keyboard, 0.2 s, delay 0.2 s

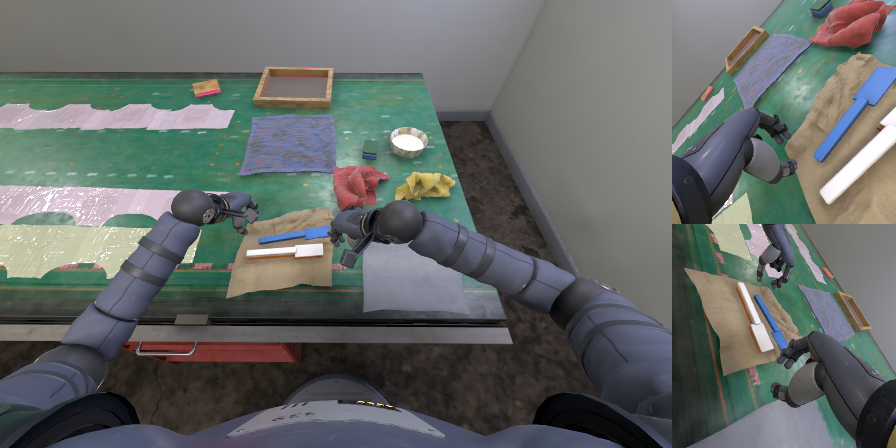R 24 567 331, 0 100 0, -68 0 73, 30, tips 15 24 124, 24 69 125, 6 69 125, -10 40 66, -22 39 60. L -237 603 423, 0 100 0, -18 0 -98, 32, tips 15 -23 124, 24 -71 126, 6 -70 125, -10 -41 66, -21 -40 59. Base. Head 0 55. Camera 1504, 0 82 57, 100 0 0

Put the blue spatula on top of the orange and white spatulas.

R> f1 s2 q1
